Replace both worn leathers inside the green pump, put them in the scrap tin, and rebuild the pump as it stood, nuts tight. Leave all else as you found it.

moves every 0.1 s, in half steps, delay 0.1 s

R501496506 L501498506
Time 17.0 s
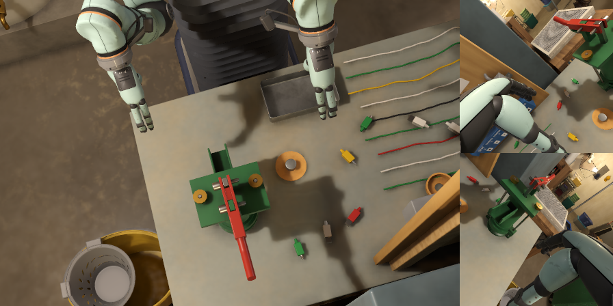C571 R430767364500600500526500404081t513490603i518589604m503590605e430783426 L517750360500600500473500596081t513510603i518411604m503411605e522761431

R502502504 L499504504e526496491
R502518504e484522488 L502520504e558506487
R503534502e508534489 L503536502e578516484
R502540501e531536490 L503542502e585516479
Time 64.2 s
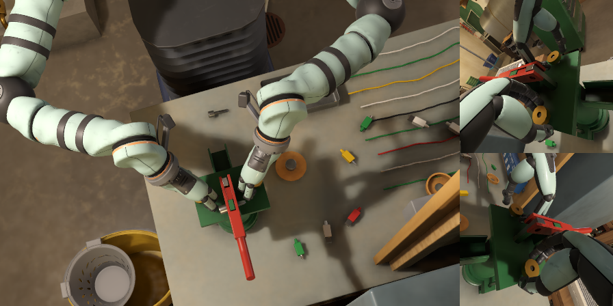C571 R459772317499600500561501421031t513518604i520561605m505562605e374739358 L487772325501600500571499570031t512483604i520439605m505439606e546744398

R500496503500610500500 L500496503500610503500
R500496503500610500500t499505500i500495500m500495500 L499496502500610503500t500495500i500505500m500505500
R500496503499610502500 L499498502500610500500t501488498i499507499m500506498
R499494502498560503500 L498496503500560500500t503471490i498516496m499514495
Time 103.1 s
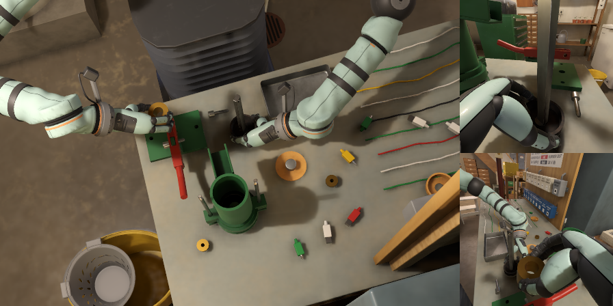C571 R437770360531579553587500451035t512516604i519562605m505563605e338742381 L477822371450571550570500571038t513497605i513428605m505463560e558767418

L500492503
L500472503m500500497
L502448501
L502428501
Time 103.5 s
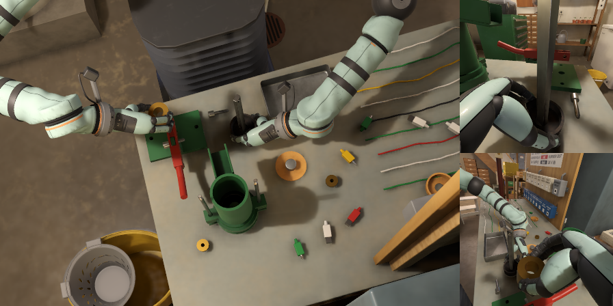C571 R437770360531579553587500451035t512516604i519562605m505563605e338742381 L477819371450571549570500571038t512496605i513428605m505463557e560764418

L500414503m501500498e521446491
L500410503e521442491
L502410501e517446493
L502410501t501483500m500500498e515448493
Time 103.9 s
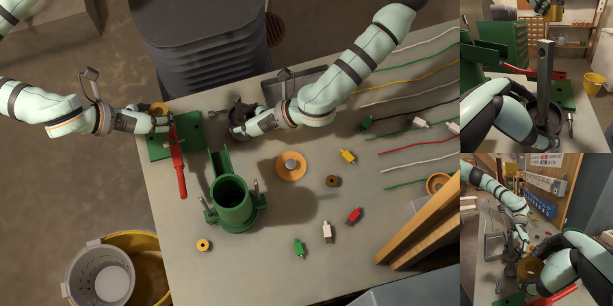C571 R437770360531579553587500451035t512516604i519562605m505563605e338742381 L477801371450571549570500571038t512496604i513428605m506463555e565751416

L500408503
L500410503
L500410503
L504416505m500499499
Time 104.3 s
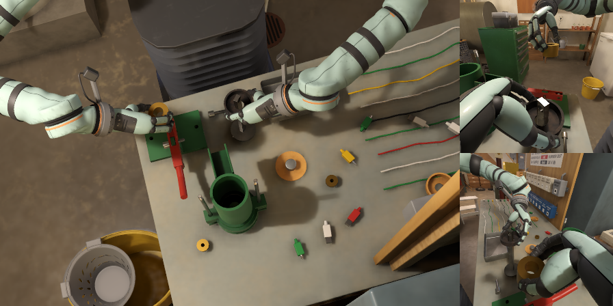C571 R437770360531579553587500451035t512516604i519562605m505563605e338742381 L477781371450571549570500571038t512497605i513428605m506463554e568740416

L510430510
L527462521
L549496532
L567530544e535508561
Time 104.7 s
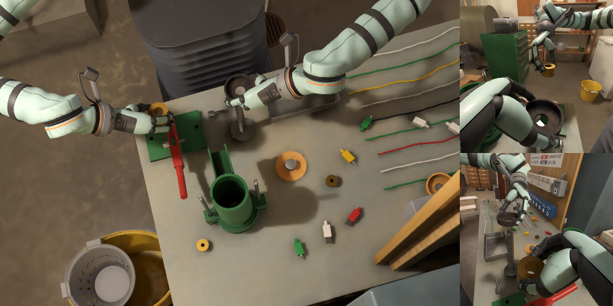C571 R437770360531579553587500451035t512516604i519562605m505563605e338742381 L483771374450571549570500571039t512497605i512428605m506462553e572735422

L580556554e535516571
L586570555e532522576
L583578556e525524572
L578584552
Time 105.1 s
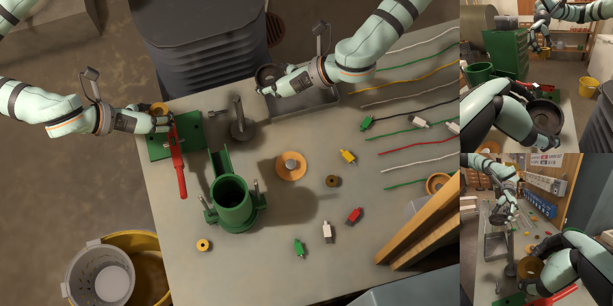C571 R437770361531579553587500451035t512516604i519562605m505563605e338742381 L499783384450571549570501571039t512497605i512428605m506462553e580738439

L575588550
L565590543
L553590535
L533576523
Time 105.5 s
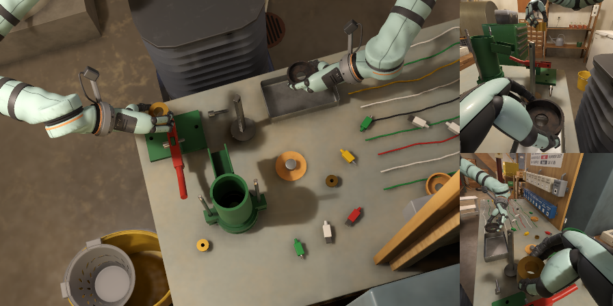C571 R437770361531579553587500451035t512516604i519562605m505563605e338742381 L514803394450571549570501571039t512497605i512428605m506462553e581746449

Rt503523494i498489498m501488496 L515554513
L504528505
hold
hold
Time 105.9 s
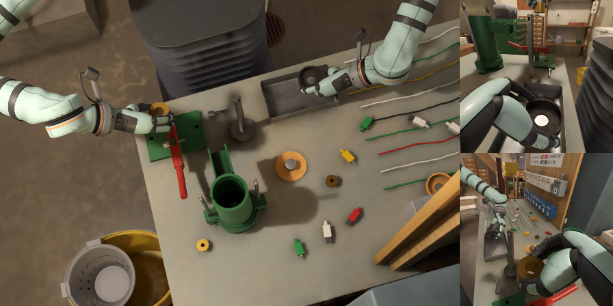C571 R438770360531579553587500451035t512516604i519563605m506563605e338742381 L517813396450571550571500571039t512497605i512428605m506462553e580750450

hold
L500518500
L498538499500500497500
L498544499e489526485
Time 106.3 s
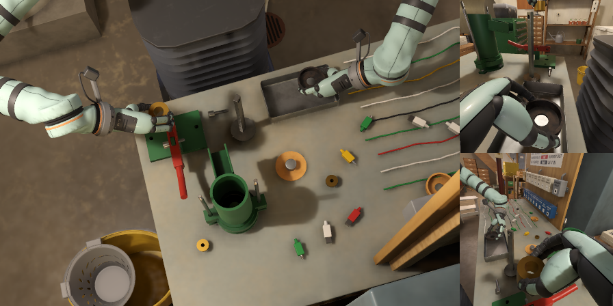C571 R437770361531579553587500451035t513516604i519563605m506563605e338742381 L517816396450571550571500571039t512497605i512428605m506462553e579753449

L498538499500500500500t500487500i501513499e489522488
L499522502t500496500i500504500
Lt500501500i500499500
L499500502t500501500i500499500
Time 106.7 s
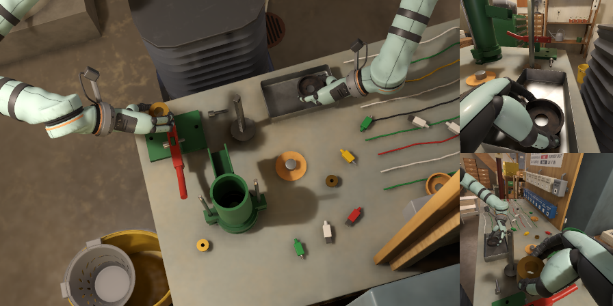C571 R437770360531579553587500451035t513516604i519563605m506563605e338742381 L517823396450571550571500571040t512497605i512428605m506462553e578756447

Lt500502500i500498500
Lt500502500i500498500
Lt500505500i500493500m500500502
Li500493500
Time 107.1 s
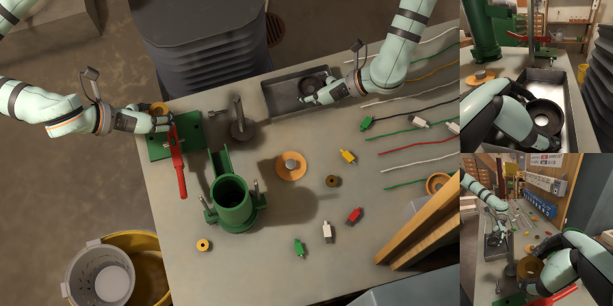C571 R437770361531579553587500451035t513516604i519563605m506563605e338742381 L517823395450571550570500571044t512500605i512425605m506462553e578756447

Lt500502500m500501508
Lm500501506
Lm500500510
Lm499499509
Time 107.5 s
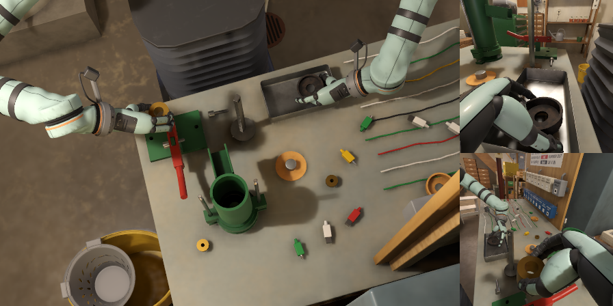C571 R437770361531579553587500451035t513516604i519563605m506563605e338742381 L517823395450571549570500571049t512503605i512419605m506464560e578756447

hold
L499496504
L499478504m500499503
L499454502m500501501
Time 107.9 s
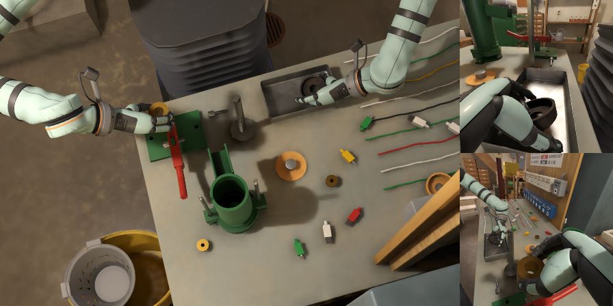C571 R437770360531579553587500451035t513516604i519563605m506563605e338742381 L517822396450571550570500571049t512503605i512419605m505463567e578755448

L501436498m501501496
L503428495500498500500t500502500i500498500
L516432477500488500500t500504500i500496500
L531444456500476500500m500500498
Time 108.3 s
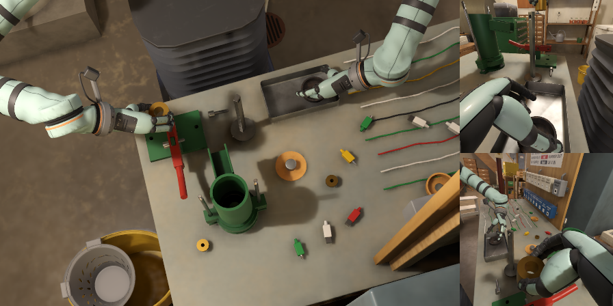C571 R437770361531579553587500451035t513516604i519563605m506563605e338742381 L519808393449572547568499574052t512505605i512417605m505464564e581746450

L545460436499462502500e502498511
L552474422499448502500e500514514
L562484419500442500500e498522513
L570490417500440500500
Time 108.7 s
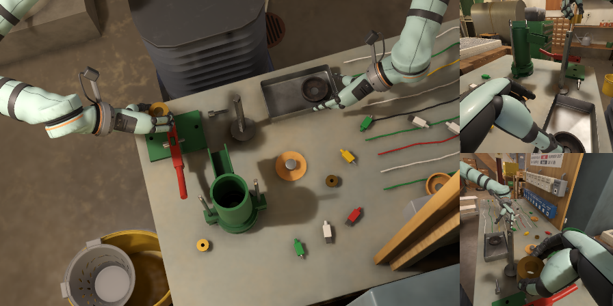C571 R437770360531579553587500451035t513516604i519563605m506563605e338742381 L528802378437572531543499590055t512507604i512415605m505463563e581747452

L578496420499440502500
L585498425497440500500
L591502430498440499500
L596504433498440499500
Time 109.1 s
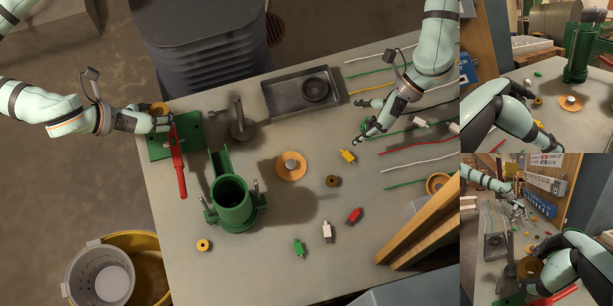C571 R437770360531579553587500451035t513516604i519563605m506563605e338742381 L546801360430571501500499600055t512507604i512415605m505463563e581748452

L600506441498442499500
L605510449498442499500
L607514456500442497500e498484472
L606518460500442497500
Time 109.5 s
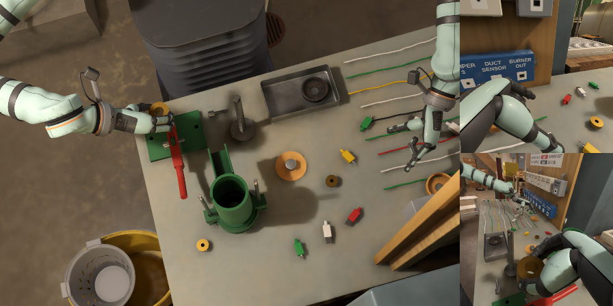C571 R438770361531579553587500451035t513516604i519563605m506563605e338742381 L568803346435571471459499591055t512507604i512415605m505463563e581746447

L593528465500450497500
L576538468500460497500
L549542476500474497500
L520542485500488497500
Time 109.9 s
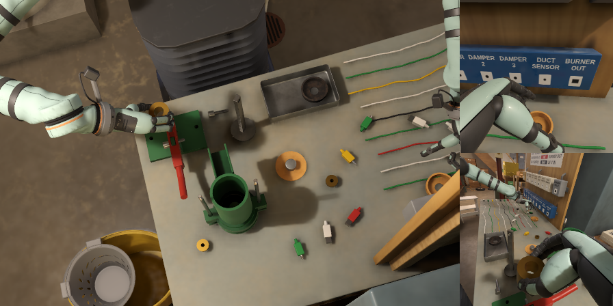C571 R438770360531579553587500451035t513516604i519563605m506563605e338742381 L588811337449571451431499572055t512507604i512415605m505463563e578749440

Ri500489498m499488496 L506528495
hold
hold
hold
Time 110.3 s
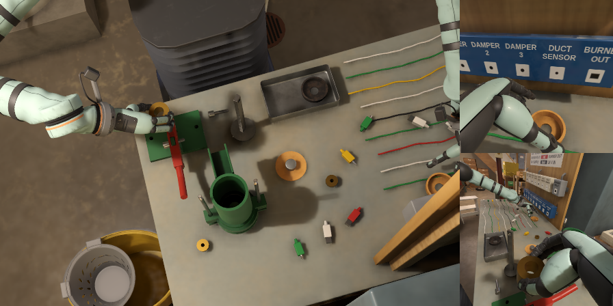C571 R438770361531579553587500451035t513516604i520562605m505563605e338742381 L589815336450571450429500571055t512507604i512415605m505463563e576753438

L495516497
L493534493497498500500t500497500i500502500
L492538494t500495500i500505500
L492532497500500500500
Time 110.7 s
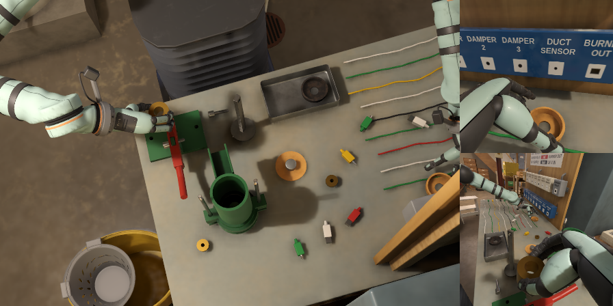C571 R437770360531579553587500451035t513516604i520562605m505563605e338742381 L588820334450570449429500570053t512505605i512416605m505463563e573760436

L494518498t500496500i500505500
L497506500t500496500i500505500
Lt500495500i500505500
L498498503i500505500
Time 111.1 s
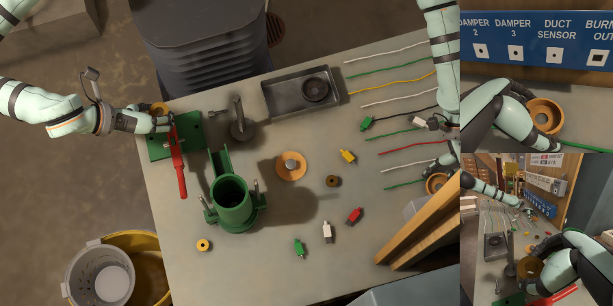C571 R437770361531579553587500451035t513516604i520562605m505563605e338742381 L587824334450571450429500571044t512500605i512423605m505463563e572763435

Lt500496500i500505500
Lt500496500i500501500
Lt500498500i500503500
Lt501491500i501510500m500500498
Lt501485500i501517500m500500497
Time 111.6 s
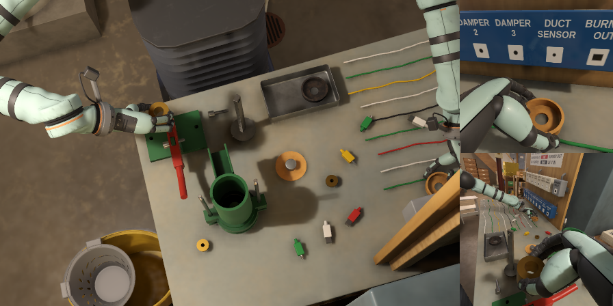C571 R437770361531579553587500451035t513516604i520562605m505563605e338742381 L587824334450571450429500571040t512497604i512425605m505463562e572762435

Lt501483499i501517499
L499494502t501482499i502518499m500500497
L497476500
L496456502m500500497
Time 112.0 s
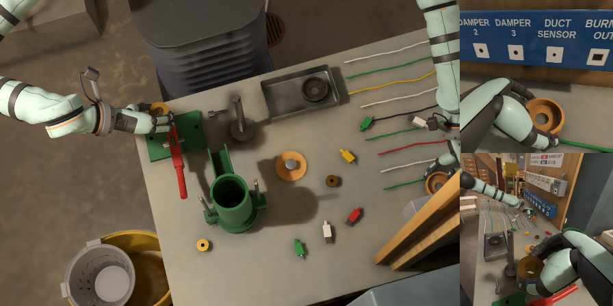C571 R438770360531579553587500451035t513516604i520562605m505563605e338742381 L587823334450571450429500570038t513495604i513427606m505463559e573761436

L482440515500506500500i501517498
L464430526500516500500
L440428541500532500500m500500497e526454543
L421430550500550500500e519476550
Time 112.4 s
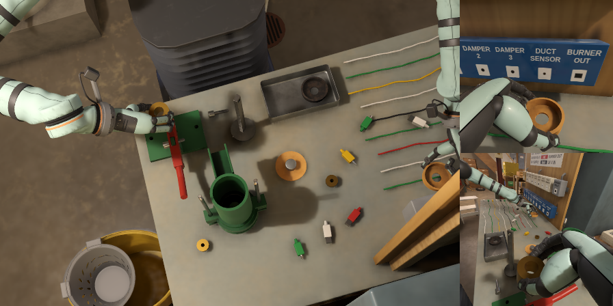C571 R437770360531579553587500451035t513516604i520562605m505563605e338742381 L577808340443571459442501581038t513495605i513427605m505463556e579748442

L409434553500558503500
L401438550500560503500m500499498
L398442548499562502500
L396444547500562503500
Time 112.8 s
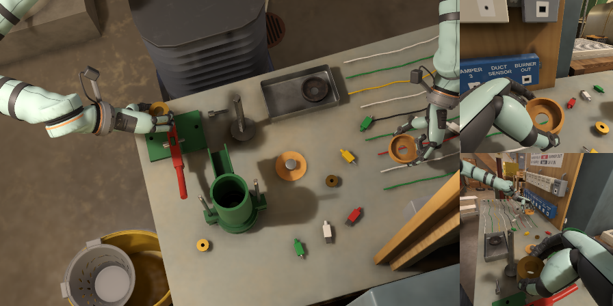C571 R438770361531579553587500451035t513516604i520562605m505563605e338742381 L559797351432571483476500597038t513495605i513427605m505462553e582745451

L393444544500562503500
L391446541500562500500
L390448538500562500500e495492465
L387446535500560503500e492492455
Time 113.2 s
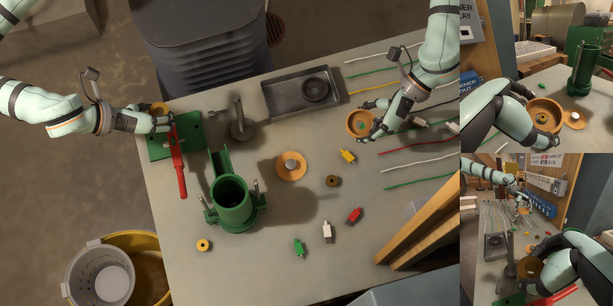C571 R438770361531579553587500451035t513516604i520562605m505563605e338742381 L532785362432571518526500597038t513495605i513427605m505462553e582742448

L387448533500552503500
L385450531502542501500
L385450531502526501500
L383450528
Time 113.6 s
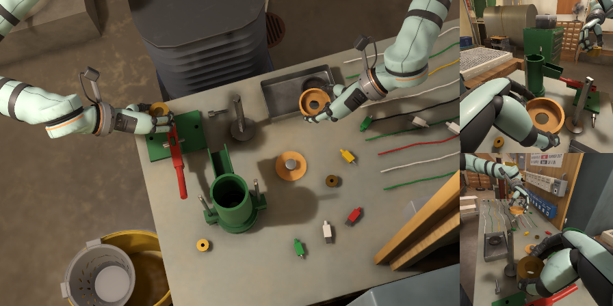C571 R437770360531579553587500451035t513516604i520562605m505563605e338742381 L511777368439571535549499587038t513495605i513427605m505462553e580740439

L382454522499502502500
L382462518
L391474509e473486437
L407492503
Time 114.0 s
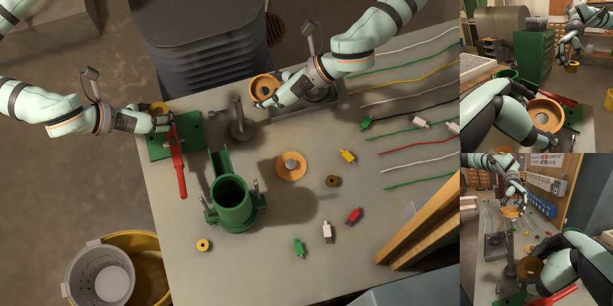C571 R437770361531579553587500451035t513516604i520562605m505563605e338742381 L486769371439571536550499587038t513495605i513427605m505462553e576737428

L438512501
L468524500
L487516501
hold
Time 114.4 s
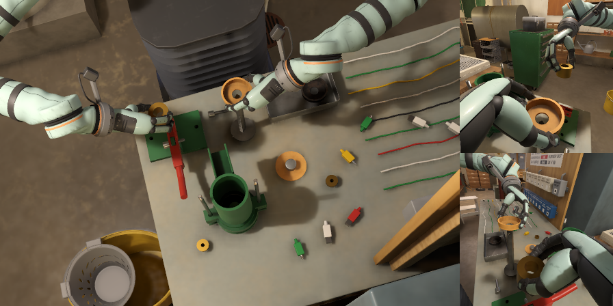C571 R437770360531579553587500451035t513516604i520562605m505563605e338742381 L477773371439570536550499587038t513495605i513427605m505462553e572739423

hold
hold
L500500503495500494500
L500502503492500490500
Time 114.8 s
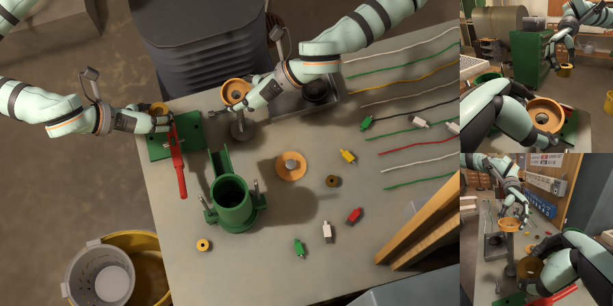C571 R437770360531579553587500451035t513516604i520562605m505563605e338742381 L477774371441573534550500587038t513495605i513427605m505462553e572738422

L498510503493500493500
L499520504
L500528503
L502534501
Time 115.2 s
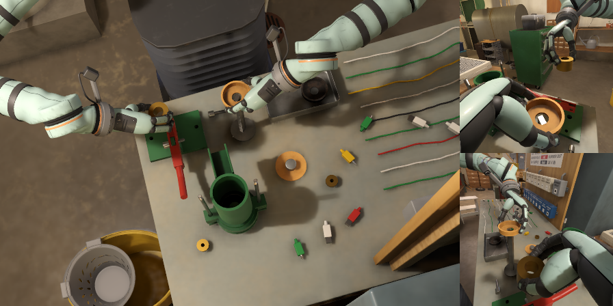C571 R437770360531579553587500451035t513516604i520562605m505563605e338742381 L477778371442575532550501587038t513495605i513427605m505462553e572740422

L500546503
L499560504t502483499i500517499
L500570503
L500574503
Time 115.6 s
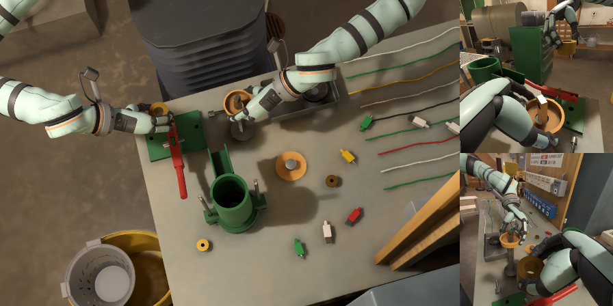C571 R437770360531579553587500451035t513516604i520562605m505563605e338742381 L477791371442575533550501587038t513495605i512427605m505462553e571748423

L500576503
L499576504
L499576504
L500572503
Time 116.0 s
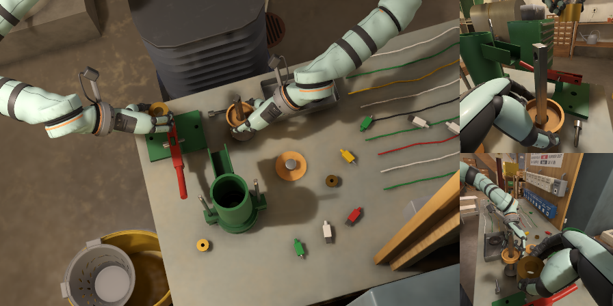C571 R437770360531579553587500451035t513516604i520562605m505563605e338742381 L477811371442575533550501587038t514495605i512427605m505462553e567759424

L500562503
L500550503
L500536503
L500524503t499483499i502518499
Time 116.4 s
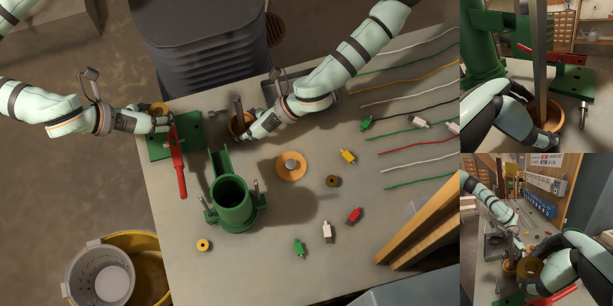C571 R437770360531579553587500451035t513516604i520562605m505563605e338742381 L477821371442575532550501587038t514495605i512427605m505462553e564767426

Rt504523494 L500512503500500500500
hold
hold
Lt500487500i501514500
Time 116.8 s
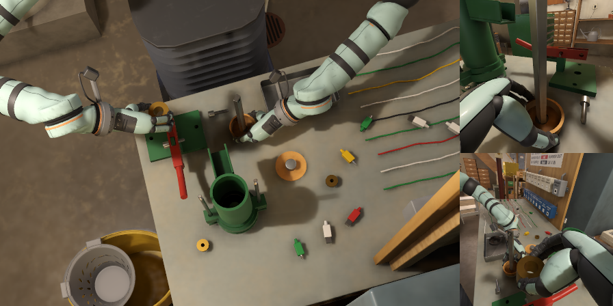C571 R437770361531579553587500451035t514515604i520563605m505563605e338742381 L477823371442575532550501587038t513495605i513427605m505462553e563768427

Lt500496500i500505500
Lt500501500i500499500
Lt500501500i500499500
Lt500502500i500498500
Rt501523494 Lt500502500i500498500
Lt500505500i500494500m500500501
Lm500499504
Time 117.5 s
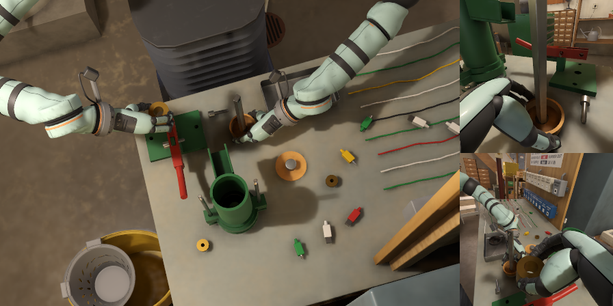C571 R437770360531579553587500451035t514515604i520562605m505563605e338742381 L477823371442575532550501587046t513500604i513421605m505462553e563768427

Lm500501507
L499498502m500501506
R503496502 L500496500m500501508
R521494508 L506478499m500500507
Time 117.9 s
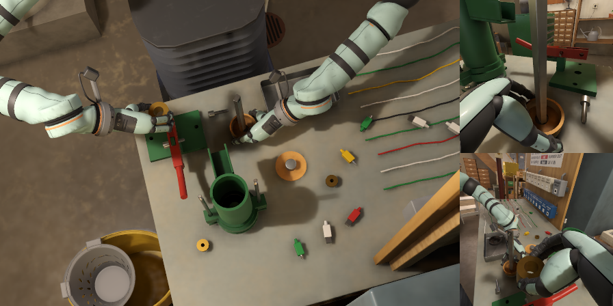C571 R438770361531579553587500451035t513515604i520562605m505563605e338742381 L477822371442575533550501587049t513502604i513419605m505463562e563768426

R544490514 L511460498m500500505
R570484522497500500500 L519456501m501500500
R591478527496500502500 L530458509m500500498
R605476532495500504500 L553462522
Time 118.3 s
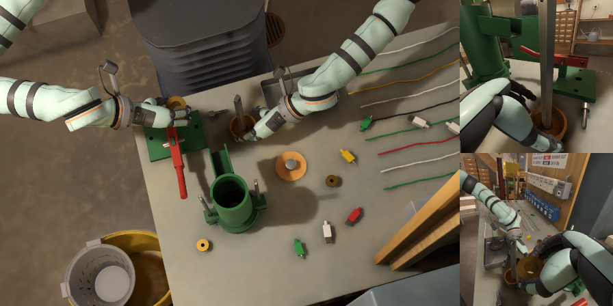C571 R452768364530580553587500451035t513515604i520562605m505563605e348744372 L481814371442575532549501587049t513503604i513419605m506463564e568763428

R609478533 L573470539
R599488530496502502500 L581476555e545466571
R579500526494502501500 L574480565
R551514518 L547482562
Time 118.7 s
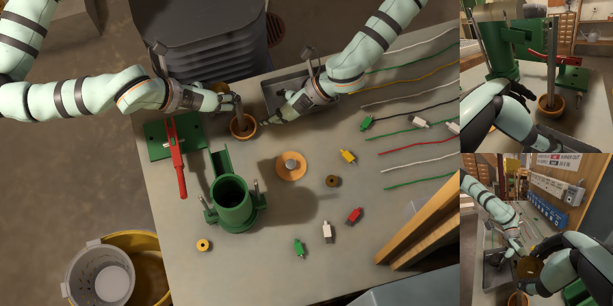C571 R475767370528582550587500451035t513515604i520562605m505563605e367744361 L499809383442575532549501587049t513502604i513419605m505463563e577755443

R523524509 L518484554
R505516503500500500500 L497486542
L486488530
L488492516
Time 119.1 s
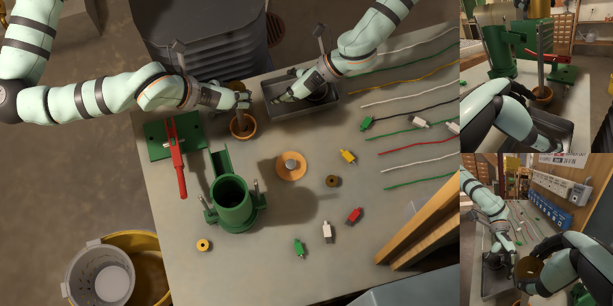C571 R476770371528582550587501451035t513515604i520562605m505563605e371746360 L499806391442575532550501587049t513502604i513419605m505463563e580751450

R499496502
hold
hold
Rt501523494
hold
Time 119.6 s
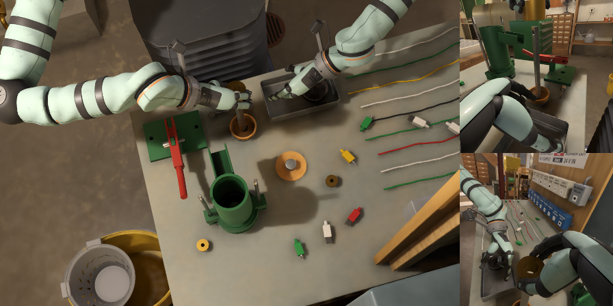C571 R477770371528582550587501451035t513515604i520562605m505563605e371746360 L499806391442575533550501587049t513502604i513419605m505463563e580751450

R497496500 L497498500
L496498499
R497496500
hold
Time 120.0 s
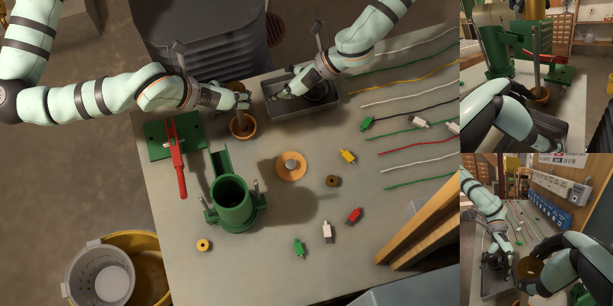C571 R476770371528582550587501451035t512516604i520562605m505563605e371746360 L499807391442575533550501587049t513502604i513419605m505463563e580751450

hold
R498496503503500500500
R498498503504500501500
R498508503e502516504
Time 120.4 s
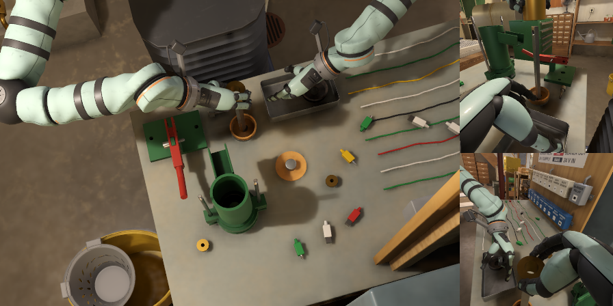C571 R476770371528581551587502451035t512516604i520562605m505563605e370747360 L499807391442575533550501587049t513502604i513419605m505463563e580751450

R498518503
R497528500
R497536500
R499546502
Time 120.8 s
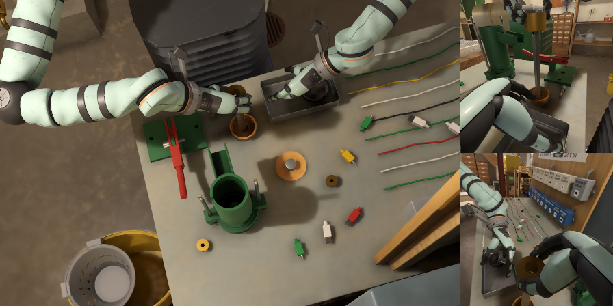C571 R476778371528581552587502451035t512516604i520562605m505563605e370752362 L499807391442575533550501587049t513502604i513419605m505463563e580751450

R498558503
R498568503
R499570502
R499572502
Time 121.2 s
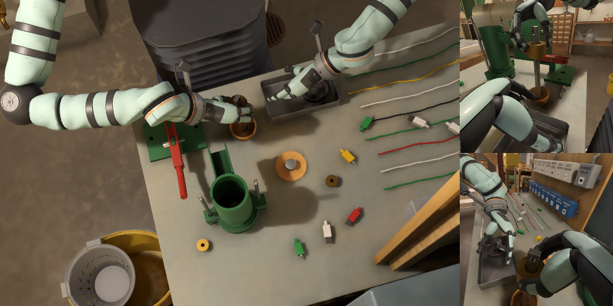C571 R476792371528581552587502451035t512516604i520562605m505563605e370761366 L499807391442575533550501587049t513502604i513419605m505463563e580751450

R496572502
R496570502
R499568502
R499558502
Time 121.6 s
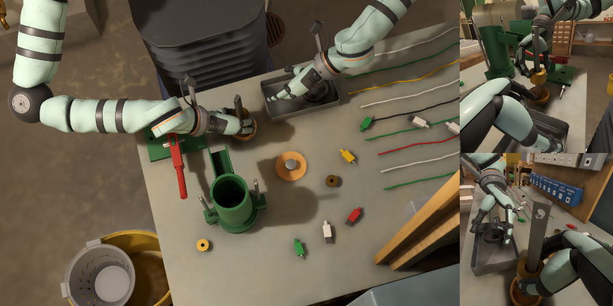C571 R476810371527581552587502451035t512516604i520562605m505563605e371770370 L499807391442575533550501587049t513502604i513419605m505463563e580751450

R499544502
R499534502
R498524503
R496510502
